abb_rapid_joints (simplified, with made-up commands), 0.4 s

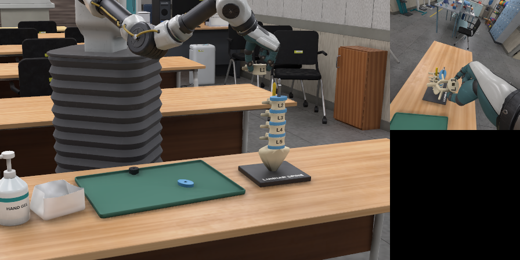R joints 55 29 68 58 -100 -17, 595 -343 351, -14 33 -93, 89 45 2, 22, tips 15 22 124, 15 71 125, 7 45 63, -10 42 56, -22 41 51. Torso joints 387. Base. Camera 837 -1840 575, -27 93 -26, 96 28 1
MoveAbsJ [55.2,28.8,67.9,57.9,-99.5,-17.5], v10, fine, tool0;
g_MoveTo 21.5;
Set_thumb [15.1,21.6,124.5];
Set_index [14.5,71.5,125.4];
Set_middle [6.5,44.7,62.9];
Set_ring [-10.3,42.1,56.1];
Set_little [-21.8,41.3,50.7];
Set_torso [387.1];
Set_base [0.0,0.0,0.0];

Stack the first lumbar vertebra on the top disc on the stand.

MoveAbsJ [55.2,29.1,67.7,58.2,-99.5,-17.7], v200, fine, tool0;
g_MoveTo 6.4;
Set_thumb [16.0,33.5,122.4];
Set_index [16.0,59.8,123.2];
Set_ring [-10.0,41.5,56.4];
Set_little [-21.1,40.4,51.3];
Set_base [81.0,79.9,-4.7];
